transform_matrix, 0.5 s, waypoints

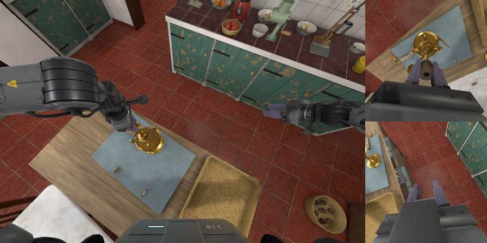R 471 -404 343, 45 46 -77, 71 -70 0, 36. L 383 200 388, 0 0 -100, -96 -27 0, 28. Base. Head 0 69. Camera 216 0 852, 36 0 -93, 0 -100 0
right matrix: 0.536 0.714 0.451 0.471 0.549 -0.700 0.457 -0.404 0.642 0.003 -0.767 0.343; gripper: 0.036
left matrix: 0.270 -0.963 0.004 0.383 -0.963 -0.270 0.000 0.200 0.002 -0.004 -1.000 0.388; gripper: 0.028
base: 0.000 0.000 0.000
head: -0.001 1.199

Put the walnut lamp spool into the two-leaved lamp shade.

right matrix: 0.535 0.716 0.449 0.471 0.546 -0.698 0.463 -0.404 0.645 -0.002 -0.764 0.343
left matrix: 0.270 -0.963 0.004 0.383 -0.963 -0.270 0.000 0.200 0.001 -0.004 -1.000 0.363; gripper: 0.000
head: 0.001 1.198
